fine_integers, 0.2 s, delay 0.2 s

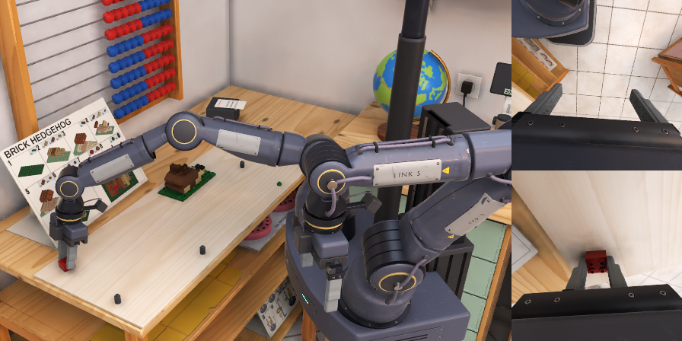R 706 -303 29, 18 10 -98, -49 87 0, 30. L 242 270 337, 0 0 -100, 0 100 0, 110. Base. Camera 564 1016 1021, -23 -83 -50, -97 26 1
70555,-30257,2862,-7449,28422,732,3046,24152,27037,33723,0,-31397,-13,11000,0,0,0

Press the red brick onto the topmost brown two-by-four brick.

70486,-30305,4883,-7444,28420,737,0,24169,27059,33714,-1,-31406,-12,11000,4,-3,5
